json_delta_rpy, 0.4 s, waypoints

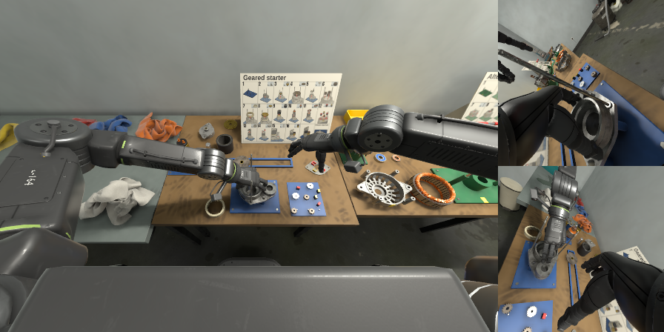R 409 -168 218, 0 0 -100, 58 82 0, 81, tips 13 -10 103, 18 89 104, 3 90 105, -11 90 102, -24 88 86. L 391 -6 86, 19 -4 -98, 1 100 -4, 81, tips 13 6 104, 21 -89 104, 5 -88 106, -9 -36 47, -18 -35 43. Base. Head 0 56. Camera 124 -1 620, 56 0 -83, 0 -100 0

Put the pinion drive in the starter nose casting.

{"right": {"position": {"x": 0.1, "y": -0.2, "z": 0.1}, "thumb": {"thumb_x": -0.1, "thumb_y": 0.1, "thumb_z": 0.0}, "index": {"index_x": 0.1, "index_y": -0.1, "index_z": 0.0}, "middle": {"middle_x": 0.0, "middle_y": -0.1, "middle_z": 0.0}, "ring": {"ring_x": 0.0, "ring_y": -0.2, "ring_z": 0.1}, "little": {"little_x": 0.0, "little_y": -0.1, "little_z": 0.1}}, "left": {"position": {"x": 0.1, "y": 0.4, "z": 5.9}, "thumb": {"thumb_x": 0.1, "thumb_y": 0.8, "thumb_z": 0.1}, "index": {"index_x": -0.1, "index_y": 0.2, "index_z": 0.2}, "middle": {"middle_x": 0.1, "middle_y": 0.3, "middle_z": 0.0}, "ring": {"ring_x": -0.2, "ring_y": -0.3, "ring_z": -0.1}, "little": {"little_x": 0.5, "little_y": 0.5, "little_z": 0.0}}, "base": {"forward": 0.0, "left": -0.1, "turn_left": 0.0}, "head": {"pan": 0.0, "tilt": -0.1}}
